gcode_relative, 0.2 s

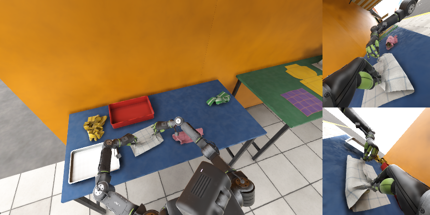R 628 42 857, 11 43 -89, 25 86 45, 0, tips 15 47 124, 22 52 126, 2 46 125, -12 47 122, -28 88 110. L 596 214 856, 13 -42 -90, -25 86 -44, 0, tips 13 -40 125, 21 -50 126, 4 -49 125, -12 -47 122, -27 -49 109. Base. Camera -25 188 1909, 64 -19 -74, -30 -95 -2

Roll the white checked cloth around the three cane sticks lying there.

T1 G91 G1 X5.6 Y1.2 Z-0.7 A-0.9 B0.1 C-2.1 S0.0
T2 G91 G1 X5.7 Y1.2 Z-1.0 A0.7 B0.3 C0.0 S0.2
